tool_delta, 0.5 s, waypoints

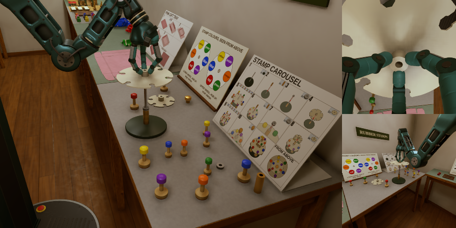R -82 353 936, 0 100 0, -94 0 33, 20, tips 0 -19 152, 16 9 152, -15 9 151. Base. Camera 1451, 1 49 87, 100 -2 0

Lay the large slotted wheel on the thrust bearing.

R500500508500500500486t500509496i488493494m511496494 B500500500
